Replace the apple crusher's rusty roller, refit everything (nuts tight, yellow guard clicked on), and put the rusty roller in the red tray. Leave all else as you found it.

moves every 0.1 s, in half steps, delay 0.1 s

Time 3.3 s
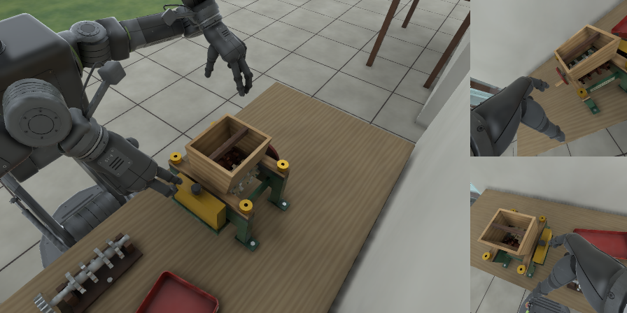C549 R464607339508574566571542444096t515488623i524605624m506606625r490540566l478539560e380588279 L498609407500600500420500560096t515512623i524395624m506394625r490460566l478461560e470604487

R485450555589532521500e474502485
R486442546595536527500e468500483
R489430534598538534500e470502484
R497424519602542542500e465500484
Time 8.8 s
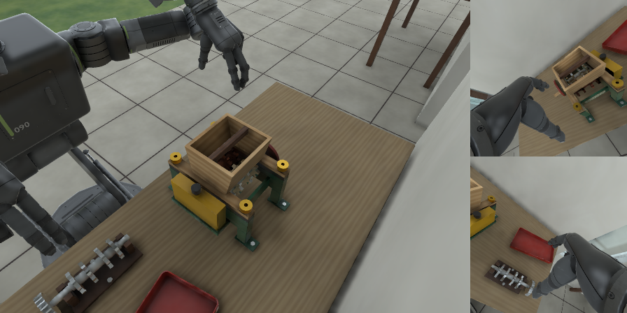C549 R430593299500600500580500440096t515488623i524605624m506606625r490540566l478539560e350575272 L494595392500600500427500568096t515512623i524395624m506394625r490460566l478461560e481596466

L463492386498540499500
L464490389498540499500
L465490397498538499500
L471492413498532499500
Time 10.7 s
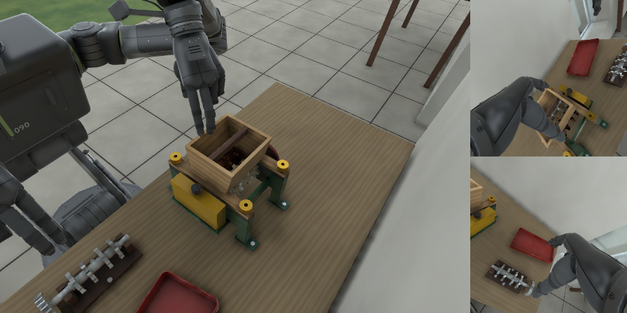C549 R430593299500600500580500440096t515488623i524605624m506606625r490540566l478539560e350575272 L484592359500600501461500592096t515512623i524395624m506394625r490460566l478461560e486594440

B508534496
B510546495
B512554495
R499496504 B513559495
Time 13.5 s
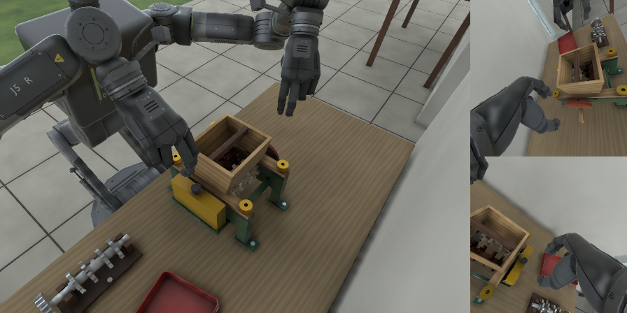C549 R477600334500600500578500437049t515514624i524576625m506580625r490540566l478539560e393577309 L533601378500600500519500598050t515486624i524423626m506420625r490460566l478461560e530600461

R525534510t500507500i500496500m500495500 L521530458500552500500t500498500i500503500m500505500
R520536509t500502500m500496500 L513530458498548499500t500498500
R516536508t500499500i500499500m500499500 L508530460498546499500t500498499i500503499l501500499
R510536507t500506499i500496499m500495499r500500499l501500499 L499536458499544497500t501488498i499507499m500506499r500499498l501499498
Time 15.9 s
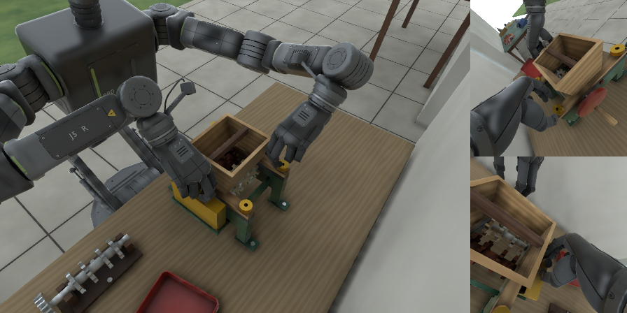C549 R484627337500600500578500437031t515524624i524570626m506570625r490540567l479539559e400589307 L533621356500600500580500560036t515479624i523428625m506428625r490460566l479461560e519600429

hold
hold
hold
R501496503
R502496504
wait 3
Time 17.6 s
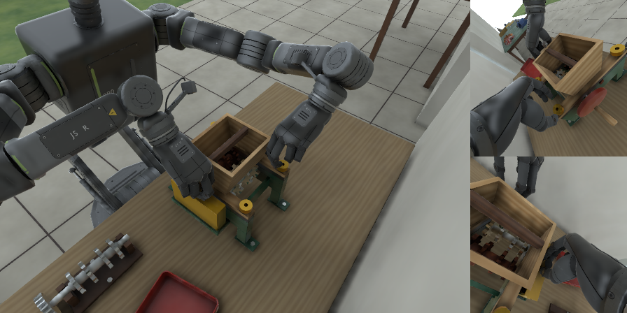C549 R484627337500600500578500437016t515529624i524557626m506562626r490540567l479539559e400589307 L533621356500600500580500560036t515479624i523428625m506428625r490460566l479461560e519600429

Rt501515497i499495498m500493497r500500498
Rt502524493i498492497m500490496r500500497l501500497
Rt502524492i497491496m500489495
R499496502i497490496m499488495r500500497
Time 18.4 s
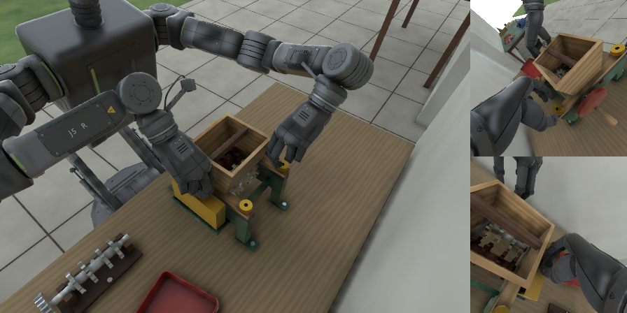C549 R484625337500600500578500437012t515532624i523557625m506562626r490540561l479540554e400588307 L533621356500600500580500560036t515479624i523428625m506428625r490460566l479461560e519600429

R472492469t502523492i498489496m500487495l500500498
R462496456t502525490i498488495m500486494r500501497
R456500444t503528489i498486495m500485493l500501499e433506489
R453502437t503530488i497486494m500484492l500501499
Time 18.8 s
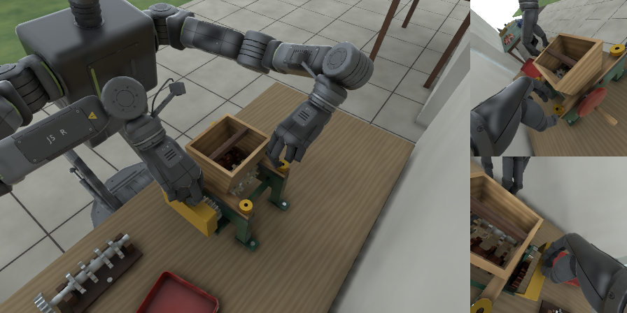C549 R479624330500600500578500437012t515532624i524556625m506562626r490540558l479540552e393589306 L533621356500600500580500560036t515479624i523428625m506428625r490460566l479461560e519600429

R456504439t503529488r499501499
R462506448l500501499
R478502468
R492498487r500501499
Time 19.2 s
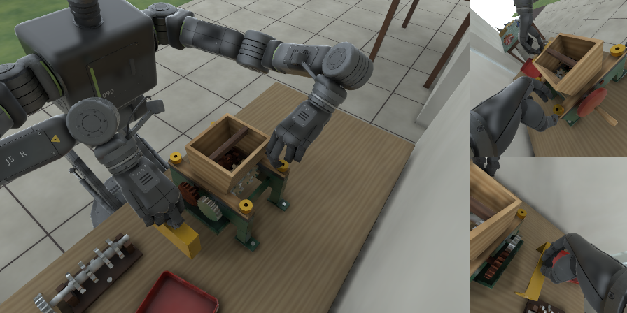C549 R471625319500600500578500437011t515532624i524555625m507562626r490541557l478541551e380591304 L532621355500600500580500560036t515479624i523428625m506428625r490460566l479461560e519600429

hold
hold
hold
R498524503499500502500t503527489i498489496r500501500
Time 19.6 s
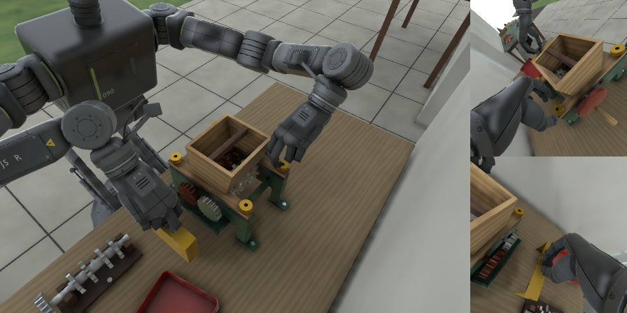C549 R470625318500600500578500437011t515532624i524555625m507562626r490542556l478542551e378592304 L533621356500600500580500560036t515479624i523428625m506428625r490460566l479461560e519600429

R501550503498500503500t503526490m498485493
R501572503t502525490i498490496m498486493
R501572503497500501500t502524491i497491496
R498558503t502523491
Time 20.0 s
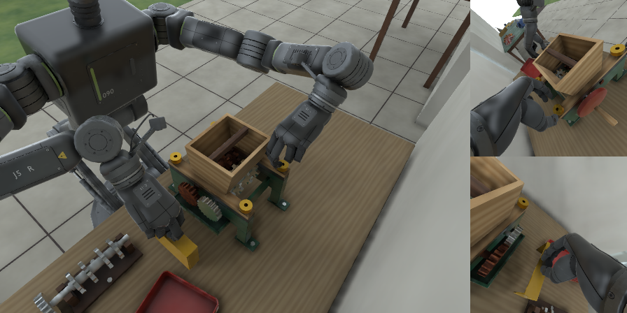C549 R470635318499600499578501437011t516532624i525555625m506562626r490543556l478542551e379595304 L533621356500600500580500560036t515479624i523428625m506428625r490460566l479461560e519600429

R498538503m500487494
R499522502t501522492
R501518503e504502501
R501510503
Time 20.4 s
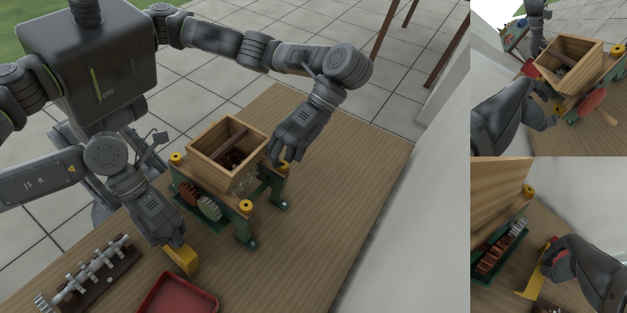C549 R470643318499600499578500437011t516532624i524556625m506562626r490543556l478542551e378599303 L532621356500600500580500560036t515479624i523428625m506428625r490460566l479461560e519600429

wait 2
Rt501517495i498493498m499490496
Rt500506499i499498500m500497499 L499496502
R499496502t500499500i500501500m500501500
Rt500499500
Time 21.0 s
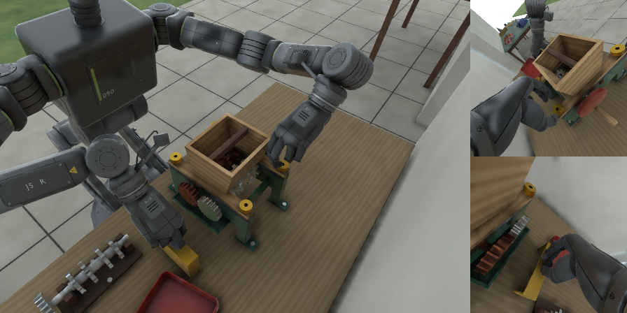C549 R470644318499600499578500437012t516532625i524556626m506562626r490543556l478542551e378599303 L533621355500600500580500560036t515479624i523428625m506428625r490460566l479461560e519600429

Rt500498499i500502499m500502499
R501494503t500498500i500502500m500502500 L499498504
R501472503t500495500i500508500m500505500r500499501l500499501 L499502504
R499446504t500491500i500513500m500510500r500498504l501498503 L501506506
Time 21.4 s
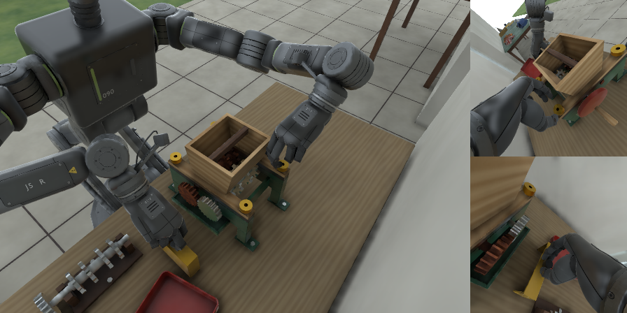C549 R470644318499600499578500437018t515529625i524559625m506565626r490543556l478541551e378599303 L533621355500600500580500560036t515479624i523428625m506428625r490460566l479461560e519600429

R499422512500506500500t500493500i500512500m500507500r500499503l500498505 L502508504
R500410522500516500500r500499507l500499503 L501510503
R500414539500532500500r500499505l500500502e550450507 L499510504
R499430555500546500500r500499505l501500502e570444514 L499510504
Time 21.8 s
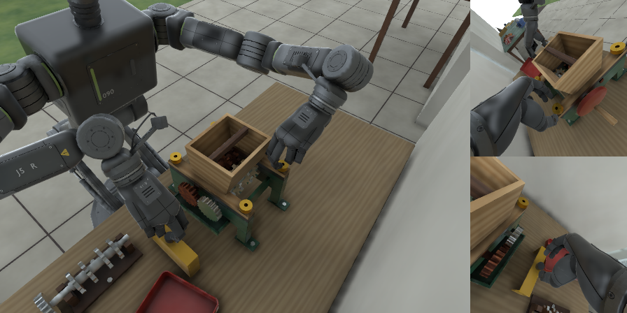C549 R470632319499600499575500434036t515521625i524572625m506572626r490541560l478539555e380594304 L533623355500600500580500560036t515479624i523428625m506428625r490460566l479461560e519600429

R499450577500562500500e592438521 L499510504
R498470593500576500500r500500502l500500502e611416539 L498510503
R498486607500590500500l500500502e624392564 L499512502
R498494614499600502500e626374592 L501508503
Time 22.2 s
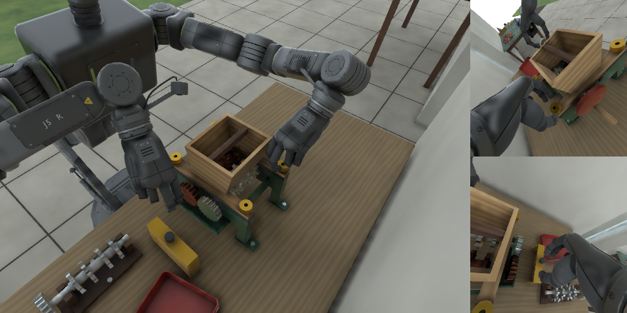C549 R470621335499600500538501407036t515521625i524572625m506573626r490540566l479539557e402576311 L533625356500600500580500560036t515479624i523428625m506428625r490460566l479461560e519603430

R497500616499602502500l500500502e616376614 L499510504
R496504610499596502500e598390623 L498510503
R496512584498574499500e567426601 L498510503
R498524554500550500500e545456573 L497510501
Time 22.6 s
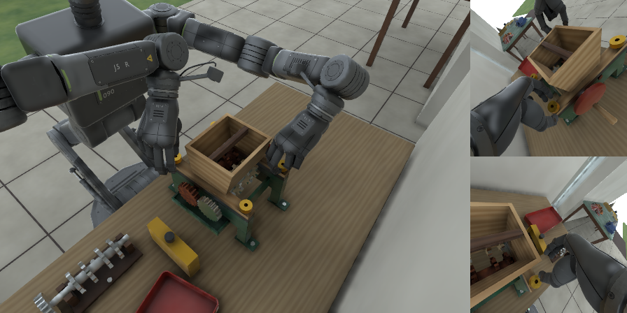C549 R470621354499600500482500402036t515521625i524572625m506573626r490540566l478539559e418558328 L533627356500600500580500560036t515479624i523428625m506428625r490460566l479461560e519604430

R496540524503526499500e525482541 L497510501
R497544508e518498519 L497506498
R496530502
R498512503500500500500 L497500501
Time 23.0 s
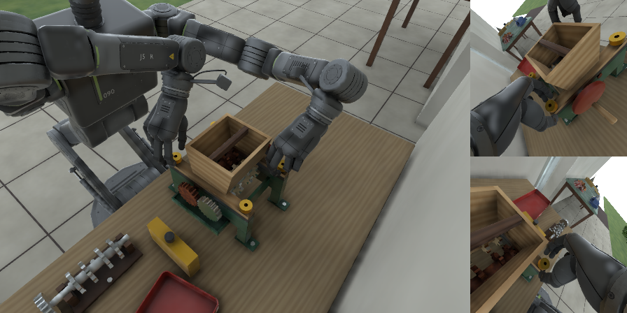C549 R469629361500600500459500409036t515521625i524572625m506573626r490540566l478539560e424553338 L533630356500600500580500560036t515479624i523428625m506428625r490460566l479461560e520605431

hold
hold
R498498499
hold
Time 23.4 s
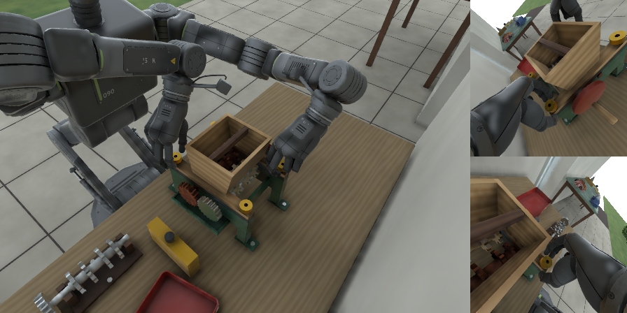C549 R469630361500600500459500409036t515521625i524572625m506573626r490540566l478539560e425553338 L533630356500600500580500560036t515479624i523428625m506428625r490460566l479461560e520606431

hold
R497500498
hold
hold
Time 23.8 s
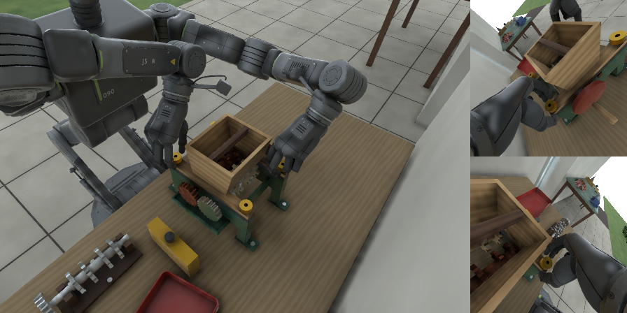C549 R469630361500600500459500409036t515521625i524572625m506573626r490540566l478539560e425553338 L533630356500600500580500560036t515479624i523428625m506428625r490460566l479461560e520606431

hold
Rt500504500i500497500m500496500 Lt500497500i500502500m500502500
Rt500509500i500492500m500491500 Lt500491500i500508500m500508500
Rt500513500i500488500m500487500 Lt500488500i500511500m500511500
Rt500512500i500488500m500488500 Lt500489500i500511500m500511500
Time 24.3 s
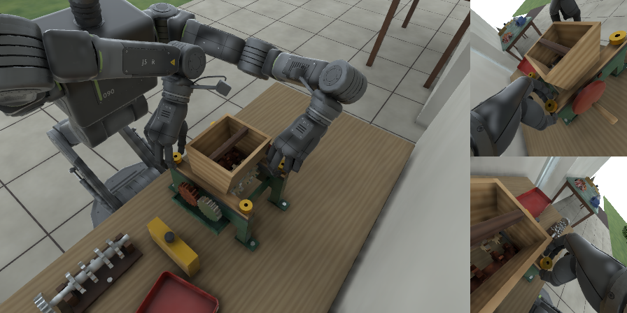C549 R469630361500600500459500409026t515526625i524567625m506567626r490540566l478539560e425553338 L533630356500600500580500560027t515474624i523432625m506432625r490460566l479461560e520606431

Rt500504498i499500499m500499498 Lt501499499i500501499m500500499
Rt502519493i498495497m500494495r500500498l501500498 Lt502485494i499507497m500504497r500500498l500500498
Rt503532485i497488494m499487491r500500497 Lt504470487i498513495m500511494r500500497
Rt504537483i498483494m499484492l501500497 Lt504465484i497517494m500515493l501500497
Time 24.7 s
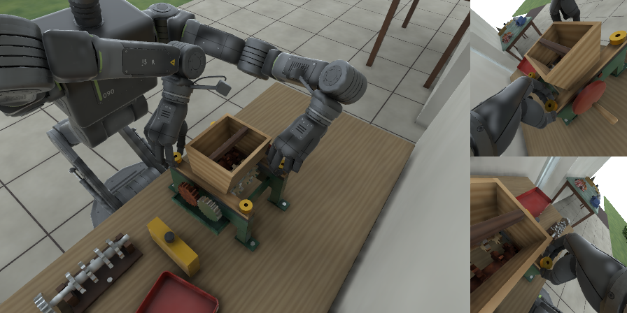C549 R469630361500600500459500409020t515529624i523564625m506563625r490540565l479539559e425553338 L533630356500600500580500560020t515470624i524434625m506436624r490460565l479461559e520606431

R498496499500496500500t505537483i498481493m499482492r500500497 L496496502501494498500i497518493r500500497e504494508
R498494499498474499500r500500497l501500498 L494494501501462498500t505466485i497521493m499517493r500500497l501499497e522512543
R498494499499448497500t505536483r500500497l500500498 L493494500501426498500t505466484
R497494501499430497500i496484494r500500497l500500498 L494494501500400500500i497520493r500500497l500500498
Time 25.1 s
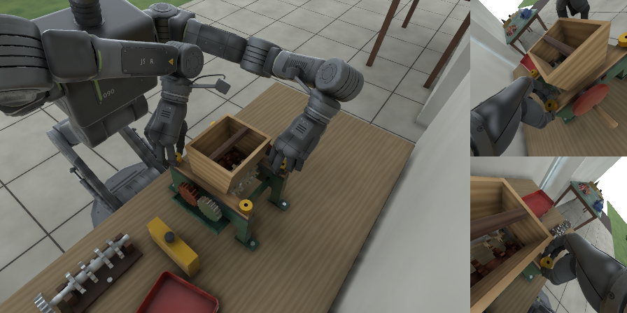C549 R469630361500600500469500405017t515530624i525562625m506563625r490540562l479539556e424553338 L533630356501600501569499572018t514469624i524435625m506437624r490460561l479460556e521606434

R498494499501422498500 L494496501499388502500t506465483i497519493l500500498
R498494499500436500500r500501497l500501498 L496494499497406501500r500499497l500500498e519512558
R498494499500464500500 L494494498497448501500
Lt508465483r500499498l500499498
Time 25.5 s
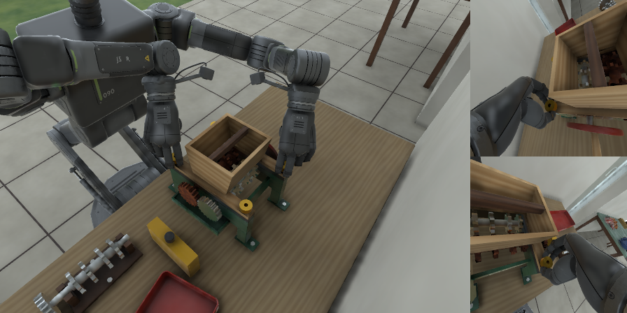C549 R469630361500600500514500401017t516531624i525563625m505562625r491540559l479540553e417553332 L533630356500600500512500599017t512469623i524436625m506437625r490459558l479460553e527612449

Rt502533485i497485494m500485493r499501498l500501498
Rt503536483i496483493m500483492
Rt502528488i497487495m500487494r500501499 Lt507472489i497514495m499512494r500499499
Rt501510497i499495499m500495498r500500501l500500501 Lt502490498i499505499m500504499r500499500
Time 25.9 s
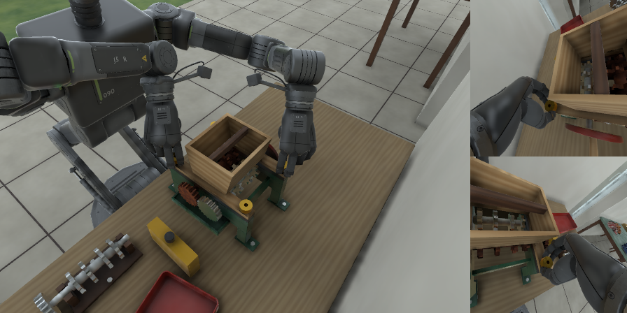C549 R469630361500600500516500401017t516530624i524563625m505563625r490541556l478541551e417553331 L533630356500600500509500600017t513469624i524436625m506437625r490459557l478459552e527612450

Rt500499500i501500500m500501500r501499501 Lt499500500i500499500m500499500r500500501
Rt500499500i501501500 Lt500501500r500501501l500500501
Rt500499500i500502500m500502500l501499501 Lt500501499i500498500m500498500
Rt500499500i500503500m500502500 Lt500501499i500497500m500498500
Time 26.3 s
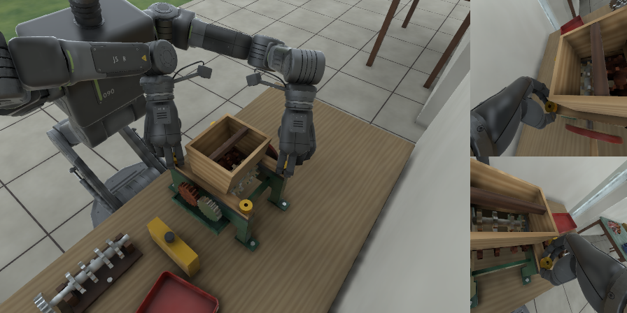C549 R469630361500600500516500401022t516527624i525565625m505565625r491541558l478541553e416553331 L533630356500600500509500600023t512473624i524435625m506436625r490459558l478459552e527612450

Rt500495500i500506500m500506500r500500501 L497498501t501505499i500494500m500494500r500500501l500501501
Rt500492500i500507500m501509500r500499503l500500502 Lt502507500i500494500m500492500r500500502l501501504
Rt499494500i499505500m501506500r499501505l500499502 Lt503506501m500494500r499499504l500500503
Rt499498500r499500504l500499505 Lt502503501r500500504l500500503
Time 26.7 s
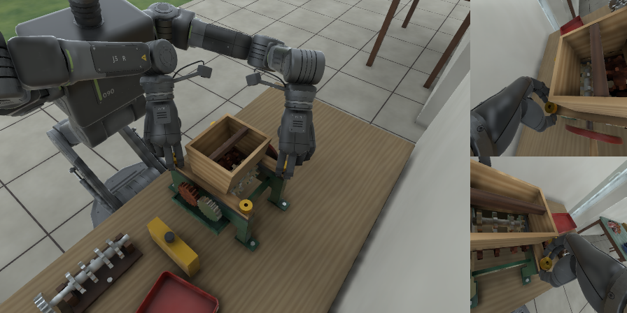C549 R469629361500600500516500401034t516522624i525571625m505572625r491540559l479540554e416553331 L532630356500600500509500600034t513478624i524429625m506429625r490459559l478460555e527612450

R499498502499504497500r499499503 L500498500502504501500t501500500r500500504l500500503
R502498501499526490500r500499503l500500504 L506498499503524507500r500500502l500500502
R506498499499550483500r500500502 L512496493507548514500t500499500r500500502l500500502
R509498497499562480500r500500502e525492527 L516496491507562519500r500500502
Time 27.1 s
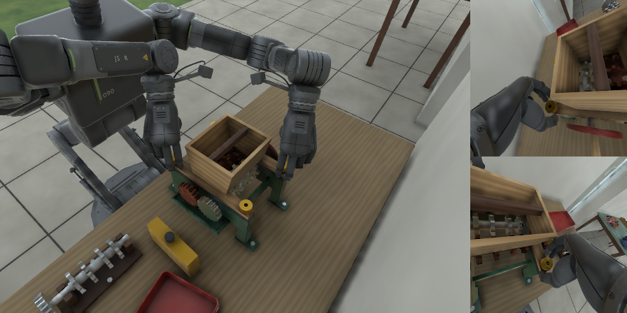C549 R470629361504600500505500400036t515521624i524572625m506573625r490540564l478539559e417553332 L533630356497600502519499598036t515479624i524428625m506428625r490459563l478460558e527611448

R503498481498550484500r500501502e509494511 L502496475505552518500
R491496463498532489500 L484496463502534511500l501501501
R461496472499516494500 L456494480r500501501
R435498500 L437496515500506500500t501498500
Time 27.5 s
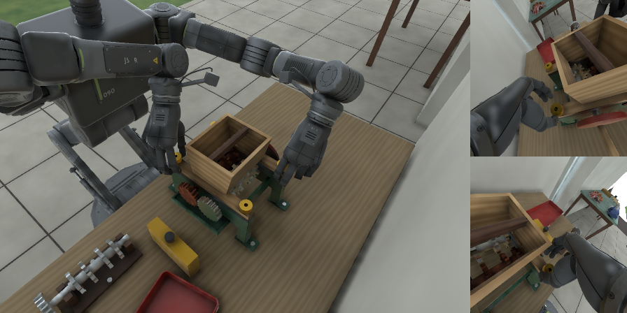C549 R470629356514599497475500403043t518515625i524572625m506573625r490540566l478539560e418552333 L532629351488599507548499588043t511486624i524428625m506428625r490459565l479461559e521606433

R452498547t497508499e498468532 L464498558t505492500
R493498582t492513499e539462572 L511498580t510487500
R534498571t497507499 L550498562t504493499
R551498535t500501500 L558500522t500499500
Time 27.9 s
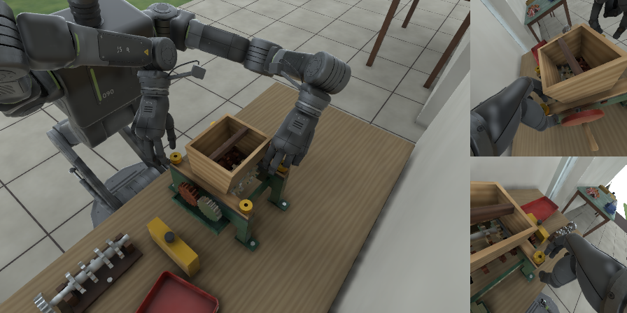C549 R465629366514599496474499403036t514522624i524575625m506573625r490541566l478539560e419547339 L530629361488599507549500587036t516478624i524428625m506426625r490460566l479461559e525611442

R557500497t501498500i501491500 L556502485
R562500484i501483499 L557504469t499502500m498513498
R533500457i500481499 L521504454m499515497
R491502431i499487498m502489499 L471504439i497509499
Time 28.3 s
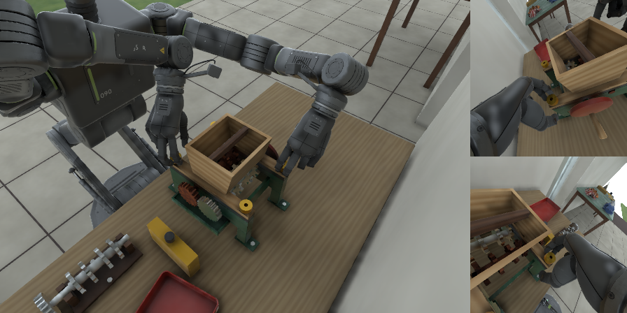C549 R473629364513599496473499404041t515522624i524573625m505582627r490541566l478539560e424549343 L538629357487599507550500587040t515478624i526420626m506427625r490460566l479461559e523606437

R440498443i500499500m501490498 L427498461i498508499m500500501e494512491
R412494484i500504500m501498499 L411492503i499502500m500497501
R444496544i500506501m501501500e496482517 L457494558i500499500
R492498584t491510499e545484554 L509496583t509491500m500498500
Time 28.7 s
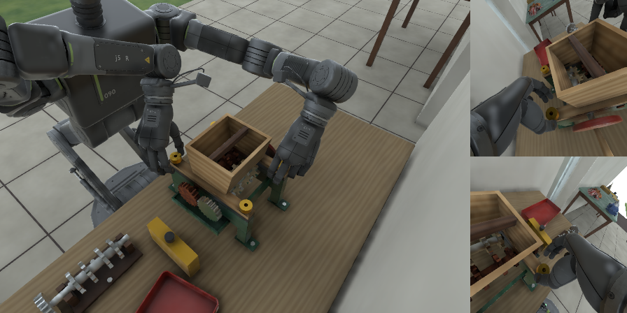C549 R465629358514599497475500403043t521512625i524570625m506571625r490541566l478539560e416548335 L528630354488599508549499587043t510487624i523429625m506429625r490460566l479461559e522607436

R538498573t496507499e561498556 L553498562
R553500533t499502500e545510530 L559502520t500499500
R559502499i501491499 L557502483
R563502482t501499500i501483499 L557504469m497512498
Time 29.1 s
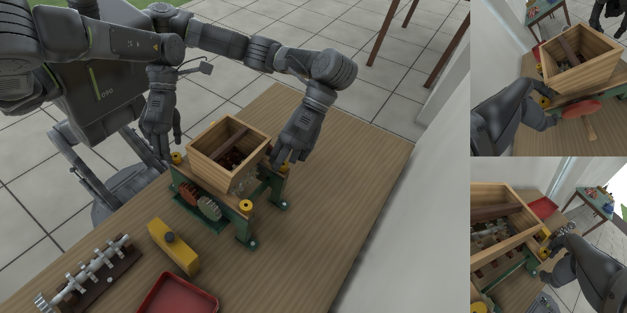C549 R468629367513599495473499404043t514522624i522587626m506573625r490541566l478539560e422547343 L533629361488599507550500586042t516479624i524427625m509416627r490460566l479461559e525610443

R536502457i500481498 L522504452m498515497
R491502431i499487498m502489499 L472504441i497509499m499509498
R440498443i500499500m500491498 L427498461i498508499m500501500
R412494484i500504501m500498499 L411492503i500502500m500497501
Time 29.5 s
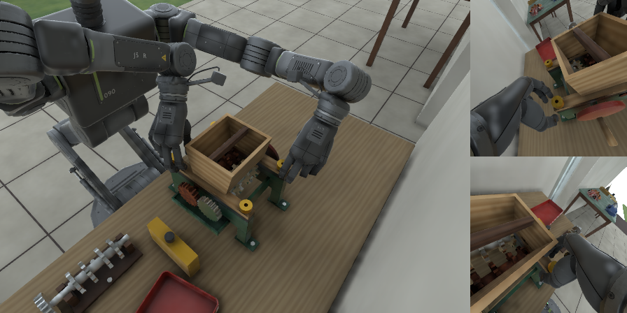C549 R473630357513599496474500403033t515521624i523566624m507572625r490541566l478539560e422550339 L535630352487599507549500587035t515479624i523428625m506432624r490460566l479461559e521605433

R443496546i500506501m500501500e494480516 L456494555i501499500m501496501e531534569
R492498584t491510500e545486554 L510496582t509490500e530520573
R536498572t496507500 L553498562e517498543
R553500533t499502500 L560502521t501499500
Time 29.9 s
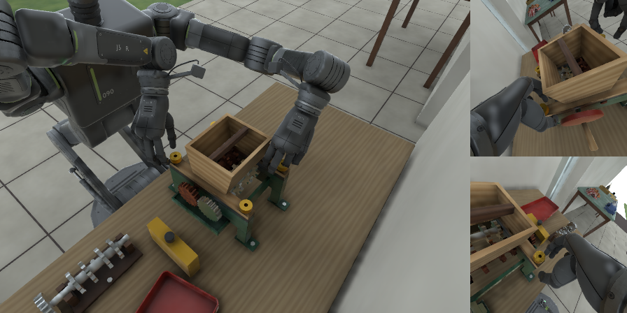C549 R465629366514599496474499403037t515521624i523575625m507572625r490541566l478539560e418546340 L530629361489599507549499587037t515479624i524428625m507427625r490460566l479461559e525610443

R559500499i501491500 L557502483m499506499
R563502482t501499500i502483499 L557504469m497512498
R535502458i501481499m501497500 L521504454501496498500i498503500m497515497
R491502431i500488498m502489499 L472504441t499500500i496509500m499509498
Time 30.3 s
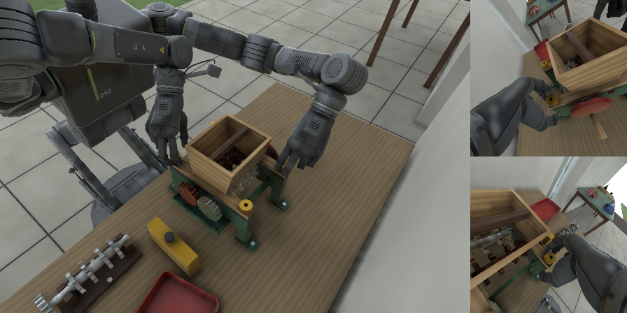C549 R474629363513599496474500404038t515522625i524570625m506578626r490541566l478539560e424549342 L538629356487599507549500587039t516479624i525422626m506428625r490460566l479461559e522605435

R440498443i500499500m501491498 L427498461i497508500m500501500
R413494483i500504501m500498500 L410492502i500502500m500497501
R444496544i500505501m500501500e496482517 L456494555t502498500i501499500e531534569
R491498585t490509499e545486554 L510496582t509490500
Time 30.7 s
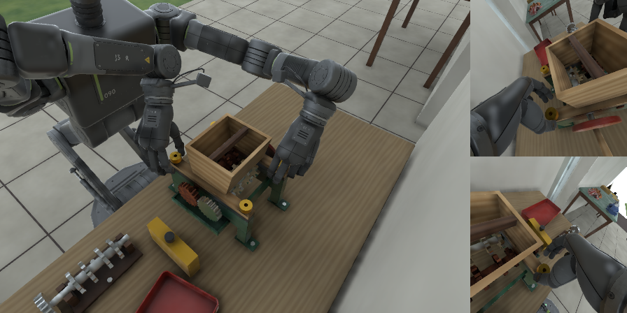C549 R466629357514599497475500403043t523512625i524570625m506571625r490541566l478539560e416548335 L528630354488599508548499587043t509487624i523429625m506429625r490460566l479461559e522608436

R536498572t495507499 L554498563t504494500
R553500533t499502500 L560502521t501499500
R559500499i500491499 L557502483
R563502485t501499500i501483499 L559504470m498513498
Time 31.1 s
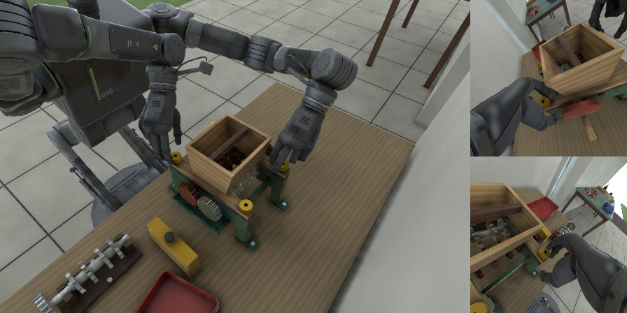C549 R468629367513599495473499404043t514522624i523586626m506573625r490541566l478539560e422547343 L533629361488599507550500587041t516478624i524427626m508416627r490460566l479461559e525610443

R543502471503502499500i500482498 L532504466498502496500m499515497
R510502461504510505500i499489499m502489499 L496504463496512492500i497509499
R472498469506520513500i499500500m501489498 L463498480490544486500i498510499m500499500
R458494491508524520500i500504501m500496499 L449492504485574480500i499506499
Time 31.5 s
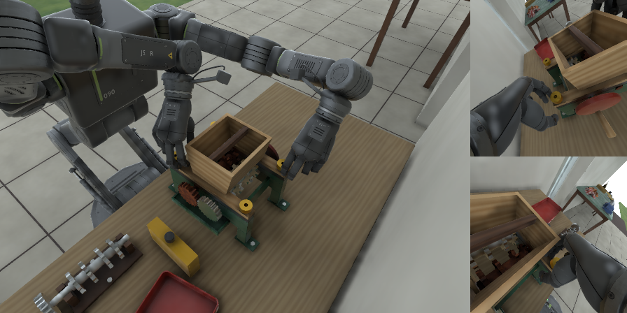C549 R475630361510599497469500405034t515521624i524567625m506573625r490541566l478539560e424550341 L538630355490599506554500584035t516479624i524427625m506432624r490460566l479461559e522605434

R468496505508518517500m500501500 L464494517487564484500i500501500
R486498507503508509500 L485498512493534493500i500498500
Ri500501500 Lm500499500
L499498502
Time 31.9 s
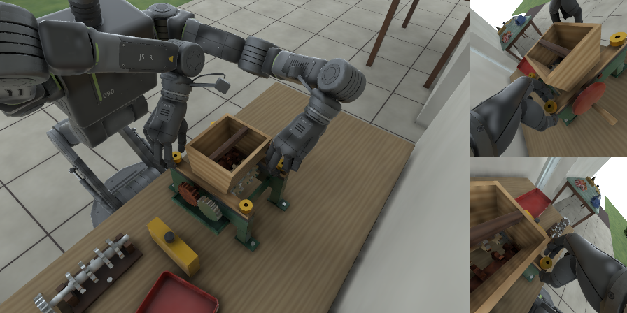C549 R469629361501600500460500409036t515521624i524572625m506572625r490541566l478539560e424550340 L533629356500600500580500560035t515479624i523429625m506428625r490460566l479461559e520605432

hold
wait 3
R499498502
hold
hold
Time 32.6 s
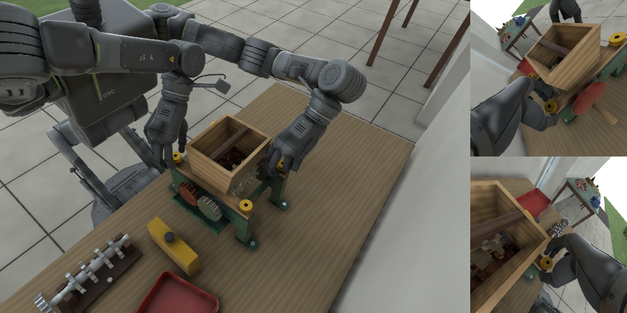C549 R469629361500600500460500409036t515521624i524572625m506572625r490541566l478539560e424550340 L533629356500600500580500560036t515479624i523428625m506428625r490460566l479461559e520605431

hold
R506500499496484488500 L509498494508458510500e507500512
R509500494491472477500 L516498487517422518500e510504521
R504498476493474478500 L506498473515428517500e502502504
R490498462496486488500 L483498464508460510500e493502486
